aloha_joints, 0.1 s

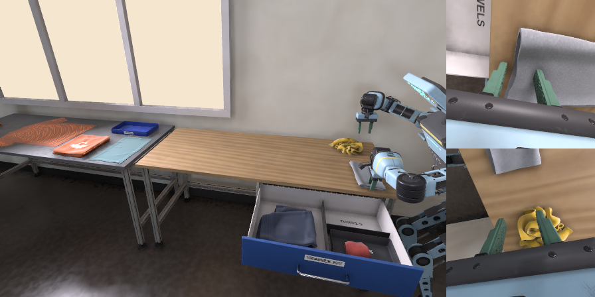R joints 127 59 -76 117 105 -108 -31, 427 -285 388, -6 -1 -100, 100 3 -6, 50. L joints 109 27 -89 116 79 -84 88, 412 48 199, -1 -11 -99, -1 -99 11, 45. Torso joints 359. Base. Camera 848 1417 1031, 26 -86 -44, -96 -28 -3
[1.895, 0.474, -1.554, 2.021, 1.379, -1.469, 1.537, 0.41, 2.225, 1.029, -1.325, 2.035, 1.841, -1.888, -0.542, 0.45, 0.359, 0.000, 0.000, 0.000]

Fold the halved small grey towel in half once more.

[1.886, 0.474, -1.558, 2.020, 1.365, -1.465, 1.571, 0.41, 2.224, 1.028, -1.326, 2.034, 1.840, -1.888, -0.542, 0.45, 0.359, 0.000, 0.000, 0.000]
